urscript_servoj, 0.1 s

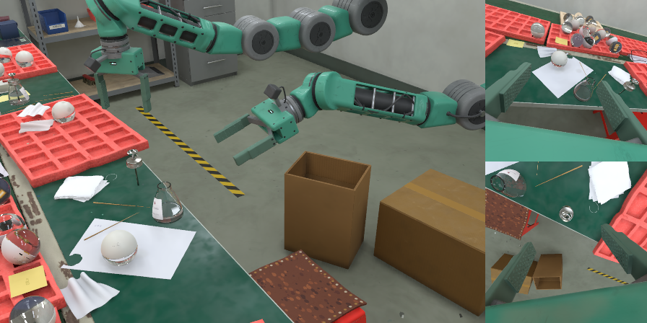R joints 31 79 -1 38 67 -156 -162, 583 -585 232, 0 0 -100, 31 -95 0, 104. L joints -43 6 70 31 151 46 5, 594 -264 205, 80 -50 -34, -53 -85 0, 104. Torso joints 139. Base. Camera 1327 295 690, -71 -51 -49, -57 82 -4
servoj([0.5396, 1.3829, -0.0226, 0.6592, 1.1736, -2.7271, -2.8258]) # right
rq_move(0) # right
servoj([-0.7575, 0.1022, 1.2293, 0.5492, 2.6388, 0.7976, 0.0919]) # left
rq_move(0) # left
set_torso([0.139])
set_base([0.000, 0.000, 0.0000])

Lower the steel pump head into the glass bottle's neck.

servoj([0.5396, 1.3933, -0.0265, 0.6561, 1.1820, -2.7366, -2.8174]) # right
servoj([-0.7575, 0.1047, 1.2344, 0.5486, 2.6389, 0.8053, 0.0865]) # left
set_torso([0.114])
set_base([0.000, 0.000, -0.0002])
